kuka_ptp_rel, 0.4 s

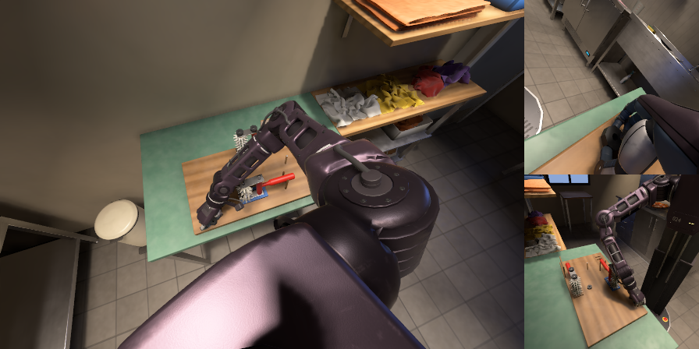R joints 61 31 -117 92 85 -18 -39, 348 -14 20, 0 0 -100, -6 100 0, 13, tips 14 20 90, 14 55 91, 5 37 60, -9 34 53, -18 33 48. Torso joints 807. Base. Head -39 62. Camera 101 -43 710, 37 -30 -88, -64 -77 0

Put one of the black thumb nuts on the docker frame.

PTP_REL {A1 3.77, A2 3.26, A3 0.54, A4 7.24, A5 -5.38, A6 -2.79, A7 7.41}
GRIP(0.0)
SET_thumb({thumb_x 0.0, thumb_y 3.5, thumb_z -0.2})
SET_index({index_x 0.0, index_y -1.7, index_z -0.3})
SET_middle({middle_x 0.0, middle_y 0.1, middle_z -4.2})
SET_ring({ring_x 0.1, ring_y -0.1, ring_z -2.1})
SET_little({little_x 0.2, little_y 0.4, little_z -2.7})
